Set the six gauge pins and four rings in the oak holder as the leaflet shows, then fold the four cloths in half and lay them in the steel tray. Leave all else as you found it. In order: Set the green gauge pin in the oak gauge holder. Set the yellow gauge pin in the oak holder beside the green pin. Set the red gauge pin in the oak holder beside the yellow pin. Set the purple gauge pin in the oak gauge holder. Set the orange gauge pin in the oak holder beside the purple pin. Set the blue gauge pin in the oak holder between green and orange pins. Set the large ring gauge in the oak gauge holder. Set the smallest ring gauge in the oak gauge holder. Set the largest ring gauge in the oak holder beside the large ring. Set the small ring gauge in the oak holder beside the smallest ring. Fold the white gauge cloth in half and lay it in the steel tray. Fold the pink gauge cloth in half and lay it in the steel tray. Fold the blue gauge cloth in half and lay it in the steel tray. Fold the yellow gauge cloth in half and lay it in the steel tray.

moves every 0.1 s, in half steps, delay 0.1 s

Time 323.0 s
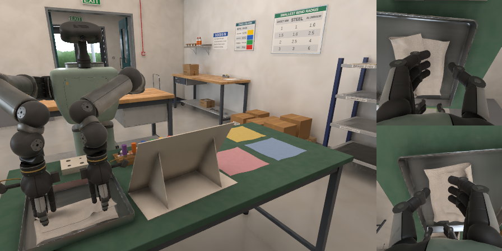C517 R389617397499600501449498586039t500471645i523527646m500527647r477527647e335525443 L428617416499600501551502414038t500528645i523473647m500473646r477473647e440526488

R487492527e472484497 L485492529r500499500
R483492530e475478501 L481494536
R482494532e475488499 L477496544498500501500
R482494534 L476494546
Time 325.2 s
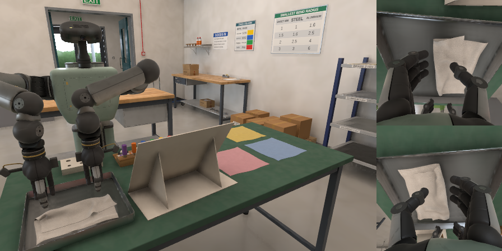C517 R380615414501600500449500586044t500468645i523530646m500530647r477530647e315519442 L414614439500600500551500414044t500532645i523470647m500470646r477470647e457519495

R501502504498500501500i500499500 L501502502
R503506503i500500501m500499500 L501506502
R503512503t500501500i500499500r500499500 L502512501498500499500
R504516501498500499500 L502514501
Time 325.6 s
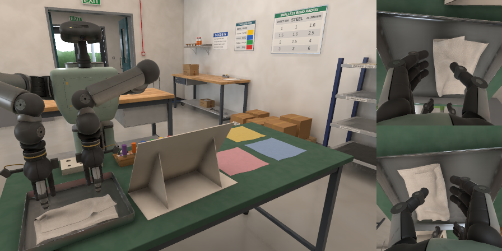C517 R380616414500600499449501586043t500468645i523530647m500529647r477530647e316519442 L414616439500600500551500414044t500532645i523470647m500470646r477470647e457519494

R504520501495500497500 L502518501496500499500
R502524501t500501500i500499500r500499500 L504520501495500497500
R503526503498500499500t500501500 L504522501497500497500
R504524501497500497500i500499500m500499500r500499500 L502522501498500499500
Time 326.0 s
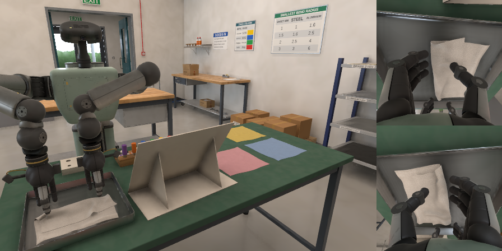C517 R381622414502600497449503586042t500469645i523529647m500529647r477529647e316523441 L415621438502600497551496414044t500532645i523470647m500470646r477470647e457522494

R504520501t500501500 L502520501498500499500
R502518501498500499500 L502516501
R501514504 L501514502
R499512504 L501514504
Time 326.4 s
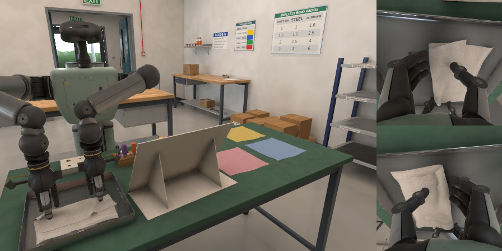C517 R382626414503600496449505586041t500470645i523528647m500528647r477529647e316525440 L415625438503600496551495414044t500532645i523470647m500470646r477470647e457524493

R501510502 L501512504
R501510502 L501510502
R501508502 L501506502
R501504502 L501504502
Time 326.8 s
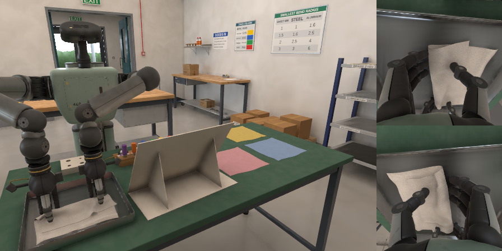C517 R382629414503600496449505586040t500470645i523528647m500528647r477528647e316527440 L415628438503600496551495414044t500532645i523470647m500470646r477470647e457526493

hold
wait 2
R499500502t500502500i500499500m500499500r500499500
Rt500506499i500497500m500497500r500497500
R501502502t500501500i500499500m500499500r500499500
